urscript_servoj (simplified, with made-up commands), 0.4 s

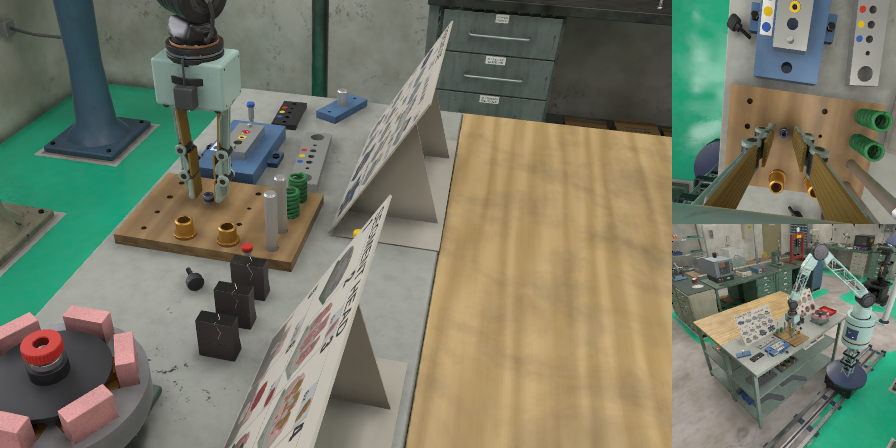R joints 36 46 116 0 19 -37, 584 -407 907, -1 0 -100, 1 -100 0, 36. Torso joints 225. Base. Camera -358 -855 1515, 81 18 -56, 23 -97 2
servoj([0.6338, 0.7959, 2.0172, -0.0002, 0.3355, -0.6419])
rq_move(203)
set_torso([0.225])
set_base([0.000, 0.000, 0.0000])

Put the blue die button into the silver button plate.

servoj([0.6340, 0.8017, 2.0200, -0.0014, 0.3250, -0.6408])
rq_move(255)
set_base([0.000, 0.000, 0.0001])
